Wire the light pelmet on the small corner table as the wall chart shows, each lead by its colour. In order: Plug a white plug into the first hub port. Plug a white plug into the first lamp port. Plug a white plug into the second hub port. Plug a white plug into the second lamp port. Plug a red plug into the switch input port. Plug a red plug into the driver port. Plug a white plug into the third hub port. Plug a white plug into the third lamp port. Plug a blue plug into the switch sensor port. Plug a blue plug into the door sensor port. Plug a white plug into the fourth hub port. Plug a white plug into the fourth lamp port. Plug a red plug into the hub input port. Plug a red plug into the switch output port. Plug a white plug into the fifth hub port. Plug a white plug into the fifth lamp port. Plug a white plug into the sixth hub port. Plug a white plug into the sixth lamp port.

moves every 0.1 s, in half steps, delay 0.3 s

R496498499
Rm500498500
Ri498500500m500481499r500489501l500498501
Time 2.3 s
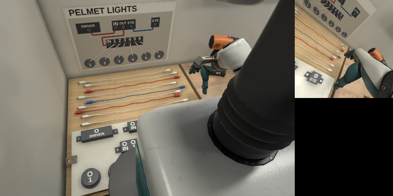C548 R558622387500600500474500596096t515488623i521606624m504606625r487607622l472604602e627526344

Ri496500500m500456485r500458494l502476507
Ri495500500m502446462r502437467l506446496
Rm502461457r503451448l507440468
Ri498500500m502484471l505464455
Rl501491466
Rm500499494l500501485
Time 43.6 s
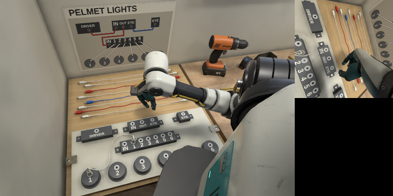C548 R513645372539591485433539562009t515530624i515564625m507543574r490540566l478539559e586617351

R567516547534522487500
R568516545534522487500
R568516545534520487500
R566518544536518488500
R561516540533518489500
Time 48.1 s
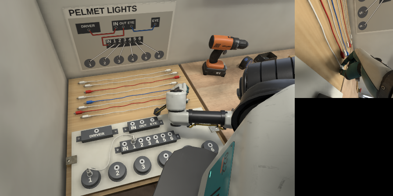C548 R555666400562576522472495596001t514534624i516556625m507544572r490540564l479539557e605615337

R499454502504502506500m500500497r500501498
R493440490506504516500
R485438476509506528500
R478450466511506535500
R475466463510508537500t501506498i500495498
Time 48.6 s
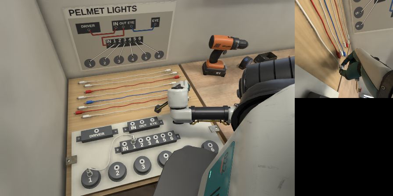C548 R555659400558578523474492596002t514533624i516557626m507544567r490541560l479540554e609608343

R474476465508508536500t501507498i500494498m500500499r500501499l500500499
R476478465507508538500t501505499i500496499
R475476467507506538500
R473476468507506538500
R473478468507506538500m500500501l500500501
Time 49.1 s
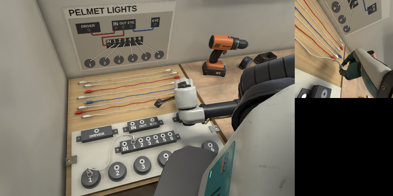C548 R549651393535590527483478596002t514534624i516557625m507544566r490542559l479540554e615601345

R470478469505508539500
R468478473505508539500
R465478476503506538500
R460478476500506539500
R458480477498506539500
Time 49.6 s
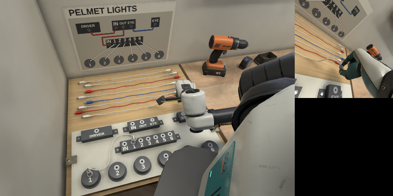C548 R541646385502595531500469595002t515534624i516557626m507544567r490542559l478540554e620600338

R456486476497506540500
R457492474496504540500
R457496472494502539500
R456500470491502540500
R460504467489500539500
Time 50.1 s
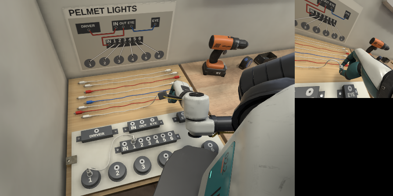C548 R532642380475592531514472595002t515534624i516557626m507544567r490542559l478540554e619605329

R461502465487498538500i501495498
R463500464486496537500t501506498i501494498m500500499l501500499
R465496465484496537500t501507498i501493498m500501498r500500499l501501499
R469492462484494537500t501509497i501492497r499501498l500501498
R468488458484490537500t501507498i501493498m500501498
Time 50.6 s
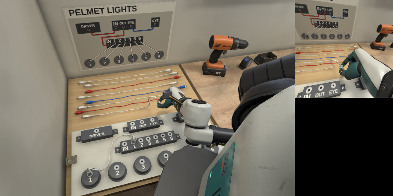C548 R521642373446580524521486597002t515534624i516557625m507544567r490542559l478540554e618611314

R466486452485488535500t501506498i501494498m500500499
R465486450483484534500t501507498i501493498
R461486445484480530500t501508498i502492497m500500499r500500499
R458488442488474527500t501509497i502491496l500500499
R464492443493470521500t501511497i501490496m500500499
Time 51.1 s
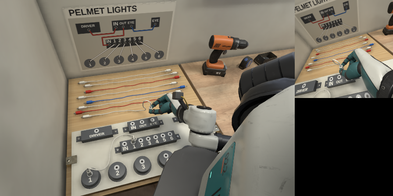C548 R513639362422562510516505599002t515534624i516557626m507545565r490543557l478541552e620610305

R473500442497464512500
R485510450505462502500m500500499
R492514459512464497500
R496520470518466488500
R494522478522466486500t501507498i501494498
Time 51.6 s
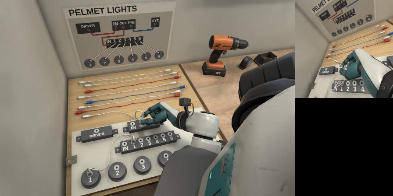C548 R505638348413547485490514599001t514534624i516556625m507545563r490543556l478541551e619609294

R494520484522470486500t501504499i501496499m500500501l501500501
R494518489519474487500m500499502r500500502
R494514493516480488500m500499503l501499502
R494510493513484490500t501504499r500499502
R495506496508490492500
